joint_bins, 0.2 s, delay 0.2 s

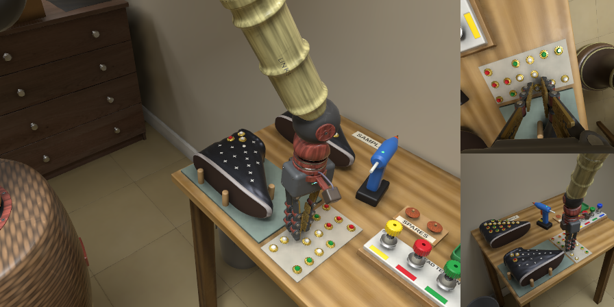R joints 14 45 13 92 0 29 -100, 632 -153 35, 1 0 -100, -100 7 -1, 19. Torso joints 265. Camera 226 -577 694, 38 68 -63, 88 -48 0

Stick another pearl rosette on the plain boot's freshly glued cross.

122 112 125 135 128 139 131 28 128
